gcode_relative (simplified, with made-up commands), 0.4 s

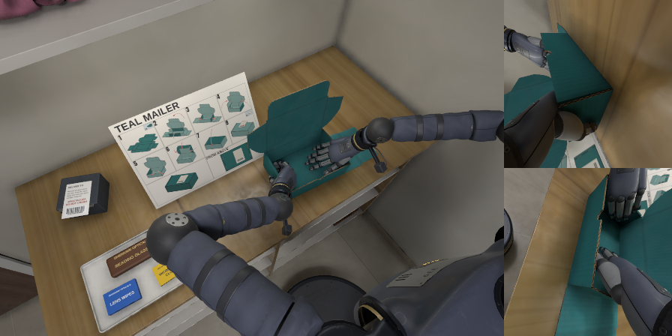R 508 -167 10, 12 -28 -95, 32 92 -23, 32, tips 56 104 74, 26 145 94, 3 156 98, -18 145 98, -40 123 85. L 541 74 29, 77 20 -61, -15 98 12, 8, tips 17 -40 125, 21 -63 125, 4 -64 125, -12 -67 121, -28 -62 109. Base. Camera 145 311 870, 47 -19 -86, -39 -92 -1

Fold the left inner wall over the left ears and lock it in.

T1 G91 G1 X-0.4 Y-0.4 Z0.1 A-0.1 B0.0 C-0.1 S16.6
T1 M100 (index) 0.1 -1.1 2.1
T1 M100 (middle) 1.9 -4.1 3.6
T2 G91 G1 X1.1 Y-4.3 Z7.0 A0.1 B-0.4 C-0.5 S14.5
T2 M100 (thumb) -0.5 13.5 1.9
T2 M100 (index) -0.1 -6.8 0.3
T2 M100 (middle) 0.0 -7.2 0.1
T2 M100 (ring) 0.0 -5.9 1.0
T2 M100 (little) -0.8 -7.6 1.0
